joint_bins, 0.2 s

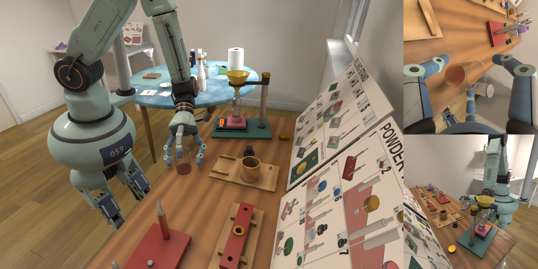R joints -27 33 131 92 -58 49, 401 -7 51, 42 -70 -57, -60 -69 41, 88, tips 0 -52 146, 45 26 147, -45 26 147. Torso joints 280. Base. Camera 766 -400 463, -50 69 -53, 83 56 -6

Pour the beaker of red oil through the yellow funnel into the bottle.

128 128 128 128 128 128 142 128 137 129 128 128 128 135 124 128 128 128 128 128
